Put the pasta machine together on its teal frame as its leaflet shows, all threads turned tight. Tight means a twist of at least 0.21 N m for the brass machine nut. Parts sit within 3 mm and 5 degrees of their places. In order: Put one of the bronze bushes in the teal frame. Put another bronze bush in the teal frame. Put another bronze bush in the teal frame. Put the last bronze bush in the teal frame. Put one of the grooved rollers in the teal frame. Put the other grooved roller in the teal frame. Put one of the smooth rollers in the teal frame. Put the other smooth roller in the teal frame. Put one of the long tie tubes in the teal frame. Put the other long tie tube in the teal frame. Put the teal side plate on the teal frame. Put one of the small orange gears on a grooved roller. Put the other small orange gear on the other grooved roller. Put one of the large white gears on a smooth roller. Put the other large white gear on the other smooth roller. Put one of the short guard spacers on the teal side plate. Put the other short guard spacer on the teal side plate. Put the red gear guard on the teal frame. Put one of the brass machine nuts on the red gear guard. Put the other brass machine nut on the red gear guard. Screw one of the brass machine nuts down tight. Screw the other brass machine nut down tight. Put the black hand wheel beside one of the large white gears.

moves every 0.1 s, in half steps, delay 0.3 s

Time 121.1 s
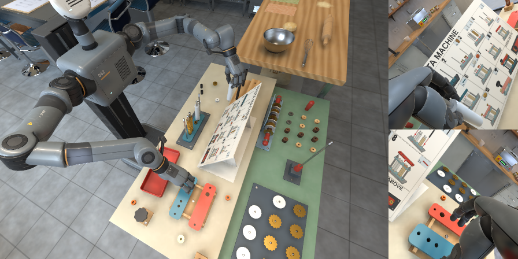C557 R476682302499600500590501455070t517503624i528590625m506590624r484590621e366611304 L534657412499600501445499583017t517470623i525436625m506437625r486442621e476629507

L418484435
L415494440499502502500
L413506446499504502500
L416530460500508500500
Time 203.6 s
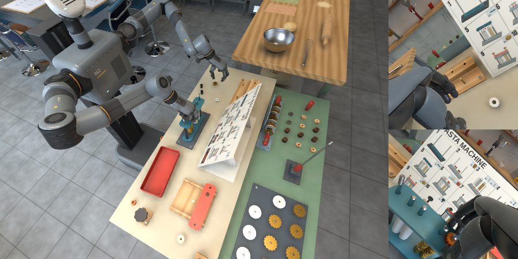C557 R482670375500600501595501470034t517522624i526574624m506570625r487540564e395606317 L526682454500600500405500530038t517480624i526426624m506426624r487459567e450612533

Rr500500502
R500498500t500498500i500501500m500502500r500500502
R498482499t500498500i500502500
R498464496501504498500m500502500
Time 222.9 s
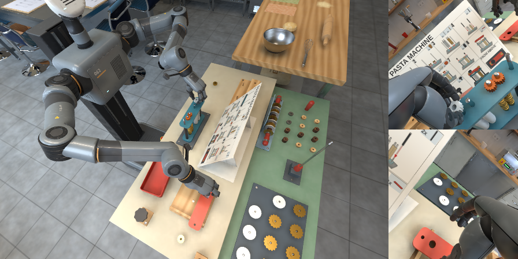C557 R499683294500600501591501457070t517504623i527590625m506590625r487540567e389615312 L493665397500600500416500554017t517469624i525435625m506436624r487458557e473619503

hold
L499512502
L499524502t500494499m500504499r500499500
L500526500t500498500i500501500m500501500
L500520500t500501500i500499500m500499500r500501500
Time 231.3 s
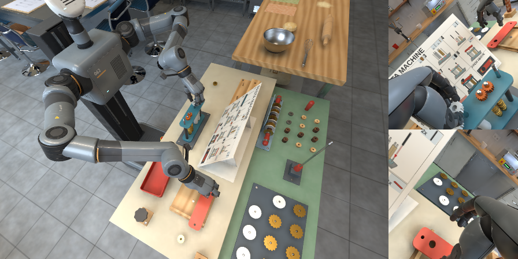C557 R499683294500600501591501457070t517504623i527590625m506590625r487540567e389615312 L491663391500600500424500565017t517470624i525436625m506437625r487458556e474618499

L500504500
L500510500
L500512500
L502508501
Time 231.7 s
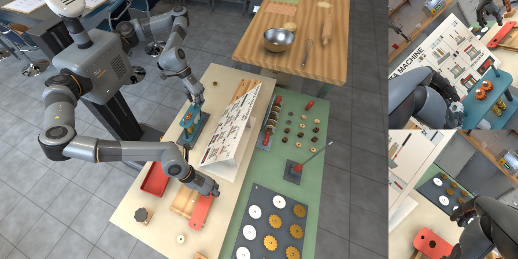C557 R499683294500600501591501458070t517504623i527590625m506590625r487540567e389615312 L491663391500600500424501565017t517470624i525436625m506437625r487458556e474618499

L500504500
L500502500
hold
hold
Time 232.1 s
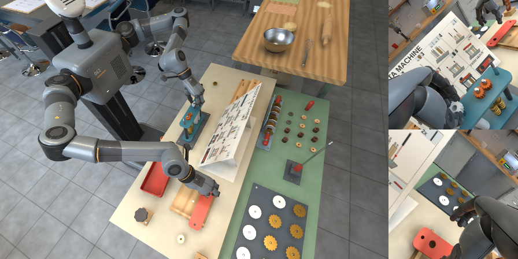C557 R499683294500600501591501457070t517504623i527590625m506590625r487540567e389615312 L491665391500600500424501565017t517470624i525436625m506437625r487458556e474619499

L500512500t500491498i500507498r500499500
L500524500t500493498i500505498m500504499
L500526500t500498500i500502500m500501500r500500501
L500520500t501500500i500499500m500499500r500501500
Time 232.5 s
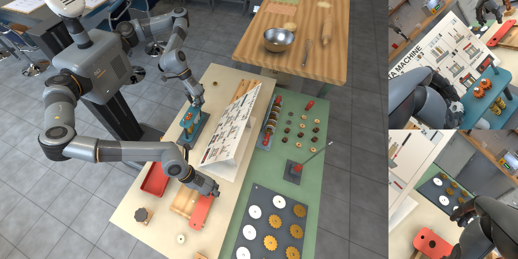C557 R499683294500600501591501457070t517504623i527590625m506590625r487540567e389615312 L491665391500600500424501565017t517470624i525436625m506437625r487458556e474619499

Lt501501500i500498500m500498500
L499502502t500501500i500498500m500498500
Lt500502500i500497500m500497500
L500502500t500506500i501493500m500495500r500500502
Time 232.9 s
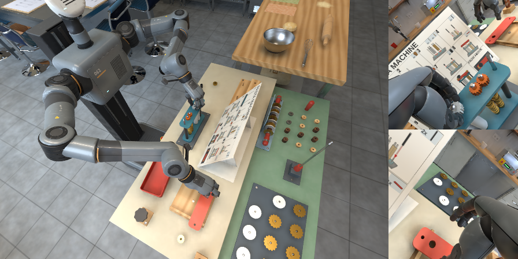C557 R499683294500600501591501457070t517504623i527590625m506590625r487540567e389615312 L491670391500600500424501565019t517472624i525436625m506436625r487458557e474622499

Lt500509500i501491500m500493500r500501505
Lt500509500r500501505
Lt500507499i500495499r500501506
Lt500503499i500498499r500501505
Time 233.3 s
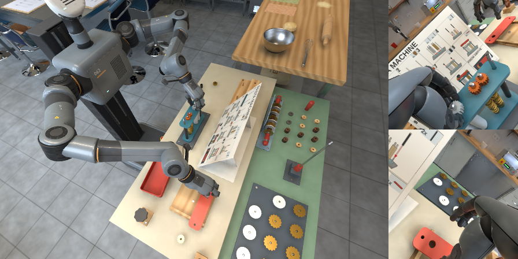C557 R499683294500600501591501457070t517504623i527590625m506590625r487540567e389615312 L491670391500600500424501565027t517474624i526431625m506432625r487458558e474622499

Lt500498500i500500499r500501504
Li500502500
Li500503501r500500501
Li500499501m500500499
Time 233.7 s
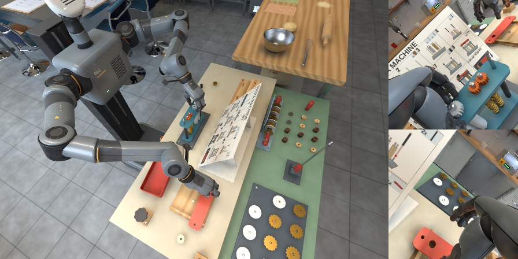C557 R499683294500600501591501457070t517504623i527590625m506590625r487540567e389615312 L491671391500600500424501565039t517482623i526425624m506428625r487460565e474622500

Lt500495499i500501500m500502499
Lt501491499i500503500m500504499r500500497
L500498500t501491498i500503499m500506499
L500492500t500493499i500503499r500500497
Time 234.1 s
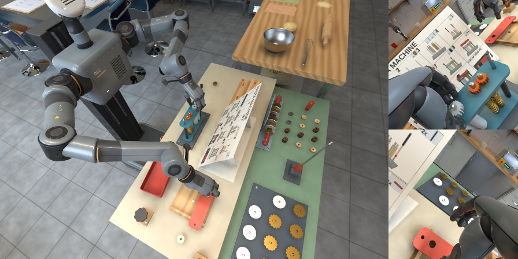C557 R499683294500600501591501458070t517504623i527590625m506590625r487540567e389615312 L491670391500600500424501565036t517479624i526427625m506428624r487460566e474622500

L500480500t499505501i500501500m500498501r500500503
L502470504
L505464510
L513460525
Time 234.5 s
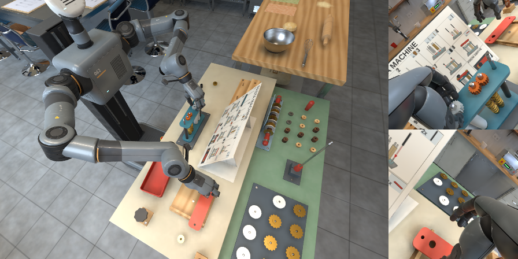C557 R499683294500600501591501457070t517504623i527590625m506590625r487540567e389615312 L491669391500600500424500565023t517471622i526430624m506434623r487460563e474621500

L521460545
L531464566502502501500
L536474581e460470569
L534496587500502500500e451474575
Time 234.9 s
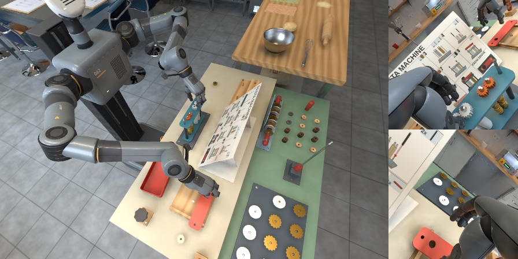C557 R499683294500600501591501457070t517504623i527590625m506590625r487540567e389615312 L493661395501600500424501565031t517477623i526430624m506430625r487460567e472617505

L530518589500504500500
L523538586502506501500
L519550584500506500500
L515558579500504500500
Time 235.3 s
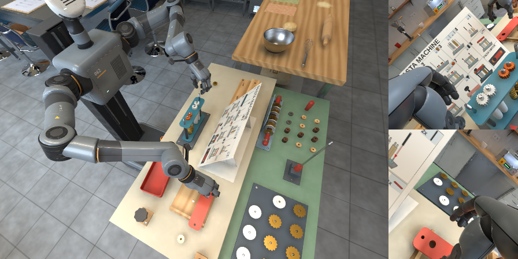C557 R499683294500600501591501458070t517504623i527590625m506590625r487540567e389615312 L500658413500600500425500566031t517477623i526430624m506430625r487460567e461611521

L512560577502504501500
L509562578502506501500
L505564577500506500500
L500564577500504500500
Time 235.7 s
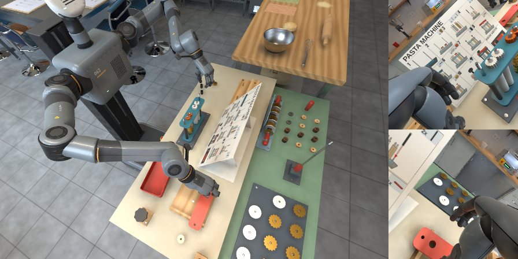C557 R499683294500600501591501458070t517504623i527590625m506590625r487540567e389615312 L504669431500600500428500569031t517477623i526430624m506430625r487460567e450609532

L496566576500504500500
L493564577500504500500
L490562574
L486558570500502500500
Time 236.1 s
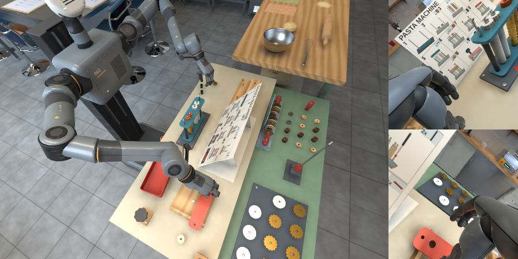C557 R499683294500600501591501458070t517504623i527590625m506590625r487540567e389615312 L505684448500600501431500572031t517477623i526430624m506430625r487460567e440606538

L484552561500504500500
L487538546
L491526532
L496514514502500501500
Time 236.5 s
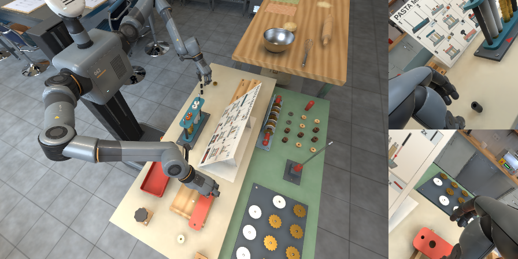C557 R499683294500600501591501458070t517504623i527590625m506590625r487540567e389615312 L502697464500600501433500574031t516477623i526430624m506430625r487460567e434603540

L498504503
hold
hold
L499508497
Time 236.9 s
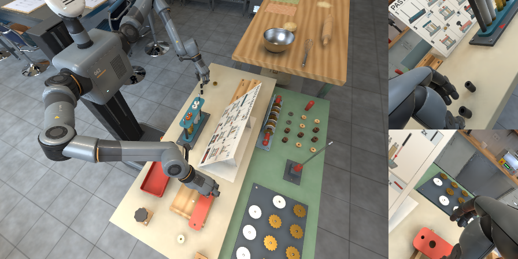C557 R499683294500600501591501457070t517504623i527590625m506590625r487540567e389615312 L501702470500600501433499575031t516477623i526430624m506430625r487460567e433602540

L499518494498500499500t500497500i500502500m500503500
L499522494t500495500i500504500m500505500
L499524497t500495500i500504500m500505500
L500522500t500495500i500504500m500505500
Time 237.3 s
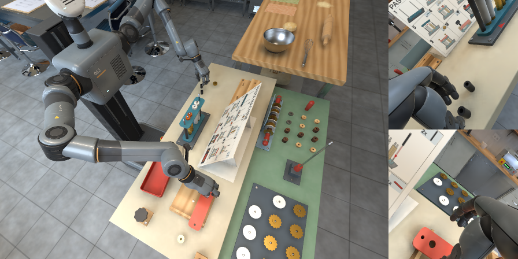C557 R499683294500600501591501457070t517504623i527590625m506590625r487540567e389615312 L501704469500600501433499575030t517477624i526430625m506430625r487460567e434604540

L500520500t500496500i500504500m500505500
Lt500496500i500504500m500505500
L500504500t500496500i500505500m500505500
Lt500496500i500505500m500505500
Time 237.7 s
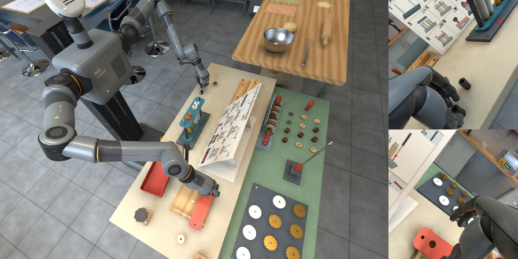C557 R499683294500600501591501457070t517504623i527590625m506590625r487540567e389615312 L501708469500600501433500574018t517471624i525435625m506437625r487460567e437607540

Lt500501500i500505500m500503500
Lt501497499i500501499m500501499
Lt501492498i500502499m500502498r500500498
Lt501489497m500503498r500500497
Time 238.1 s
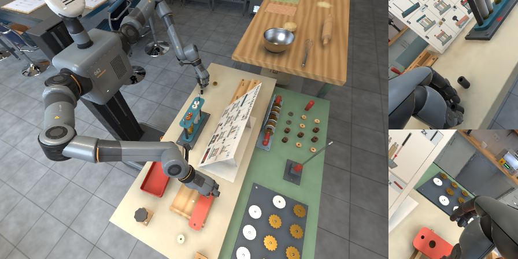C557 R499683294500600501591501457070t517504623i527590625m506590625r487540567e389615312 L501709469500600500433500575012t516469624i525440625m506442625r487460567e437607540

Li500503499
Li500505499m500504499r500500497
Lr500500497
L500498500m500505498r500500497
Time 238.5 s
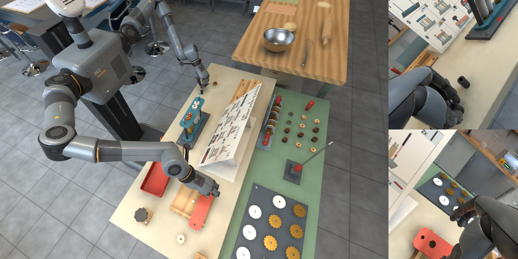C557 R499683294500600501591501457070t517504623i527590625m506590625r487540567e389615312 L501709469500600500433500575010t517467623i525439625m506441624r487460564e437607540

L500488500r500500497
L499478497
L501470484r500499497
L503464469
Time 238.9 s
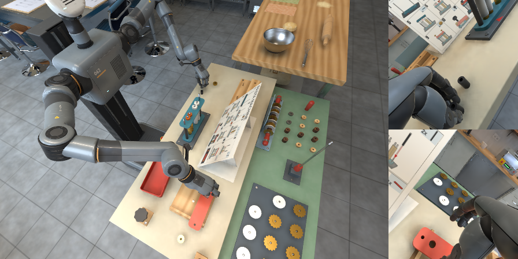C557 R499683294500600501591501457070t517504623i527590625m506590625r487540567e389615312 L501708469500600500433500574010t517467623i525439625m506442625r487460561e436606540

L507452449
L509442434i500505498r500499499
L510434426
L511430421
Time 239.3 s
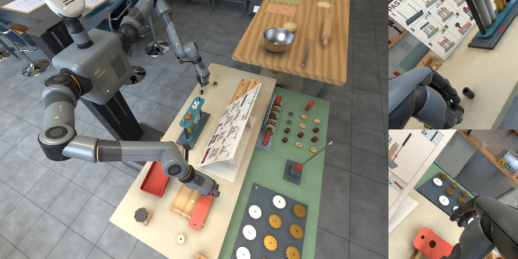C557 R499683294500600501591501457070t517504623i527590625m506590625r487540567e389615312 L502700462500600500433500574010t517467623i525439625m506442624r487459558e437605539

L511430417
L511432417r500499499e546514473
L511432417
L509430416
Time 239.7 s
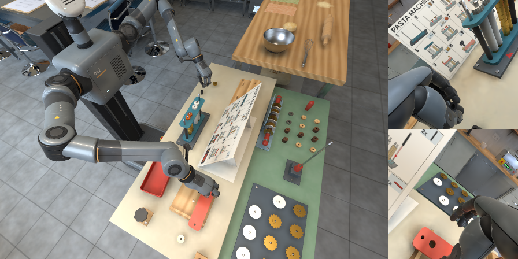C557 R499683294500600501591501457070t517504623i527590625m506590625r487540567e389615312 L504685445500600500433500574010t517467623i525439624m506442624r487458557e443608536

L507434416
L502436413
L496440411
L489444410
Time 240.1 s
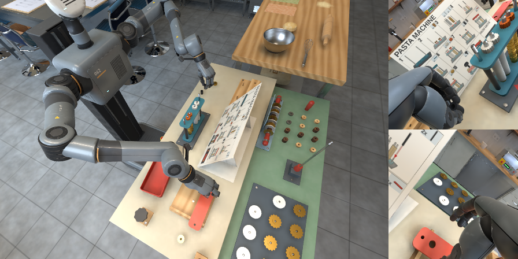C557 R499683294500600501590501457070t517504623i527590625m506590625r487540567e389615312 L506670426500600500433500574010t517467623i525439624m506442624r486457556e455611528

L482450407e548498429
L473458406
L463468407
L452478409
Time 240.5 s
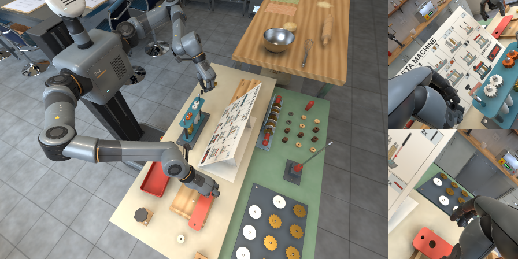C557 R499683294500600501591501457070t517504623i527590625m506590625r487540567e389615312 L504658406500600500433500574010t517467623i525439624m506442624r486457556e467612513

L444488414
L437496416
L437502421e516498424
L443504427e510496426
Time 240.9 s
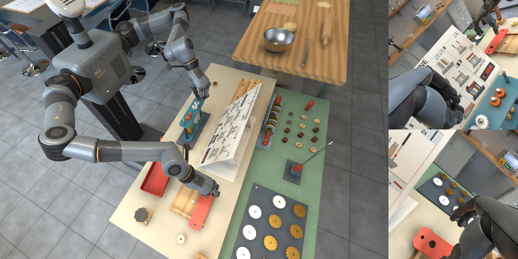C557 R499683294500600501591501457070t517504623i527590625m506590625r487540567e389615312 L494653386500600500433500574010t517467623i525439624m506442624r486457556e475613495

L454502442e506500439
L467504459e502500456
L481510478
L491512492
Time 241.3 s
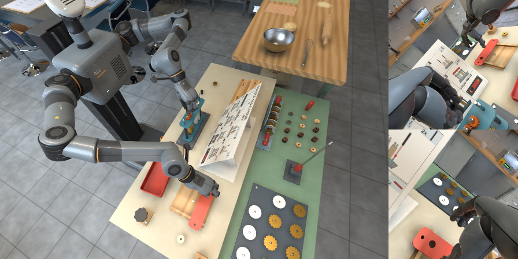C557 R499683294500600501591501457070t517504623i527590625m506590625r487540567e389615312 L482653370500600500433500574010t517467623i525439624m506442624r486457556e477613479

L497510498
hold
hold
hold
